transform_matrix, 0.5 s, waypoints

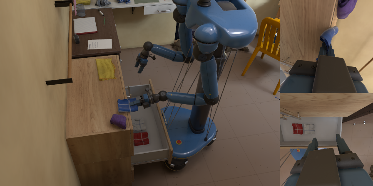R 364 -274 774, 34 0 -94, 17 -98 6, 64. L 479 138 805, 97 1 -23, 23 0 97, 7. Base. Camera 643 1333 2124, -13 -70 -71, -98 17 1
right matrix: 0.923 0.175 0.342 0.364 0.184 -0.983 0.004 -0.274 0.337 0.059 -0.940 0.774; gripper: 0.064
left matrix: -0.007 0.227 0.974 0.479 1.000 0.002 0.006 0.138 -0.001 0.974 -0.227 0.805; gripper: 0.007
base: 0.000 0.000 0.000

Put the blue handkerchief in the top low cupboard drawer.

right matrix: 0.923 0.175 0.342 0.364 0.184 -0.983 0.004 -0.274 0.337 0.059 -0.940 0.775
left matrix: -0.007 0.243 0.970 0.475 1.000 0.001 0.007 0.138 0.000 0.970 -0.243 0.808; gripper: 0.003
base: 0.001 0.000 0.000
